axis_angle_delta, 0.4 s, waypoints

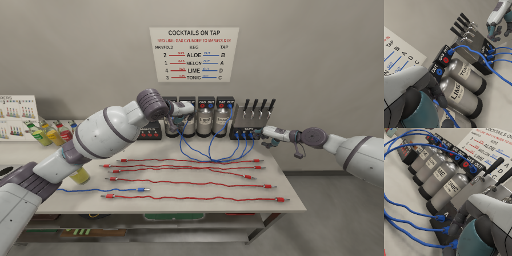R 743 -397 83, 41 13 -90, 63 68 39, 12, tips 24 36 133, 26 81 135, 9 54 93. L 729 33 229, 41 1 -91, -63 72 -28, 12, tips 24 -36 134, 26 -81 135, 8 -54 93. Base. Head 0 38. Camera 197 0 607, 79 0 -62, 0 -100 0

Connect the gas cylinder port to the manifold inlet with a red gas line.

right position: -3.2 0.6 0.2; rotation: -0.04 0.61 -0.79 17.6; gripper: 1.2; thumb: 0.0 0.0 0.0; index: 0.0 0.0 0.0; middle: 0.0 0.0 -0.1
left position: -4.6 14.0 -4.5; rotation: -0.15 0.45 0.88 18.3; gripper: 1.1; thumb: 0.0 0.0 0.0; index: 0.0 0.0 0.0; middle: 0.0 0.0 -0.1
base: 0.0 0.0 0.0
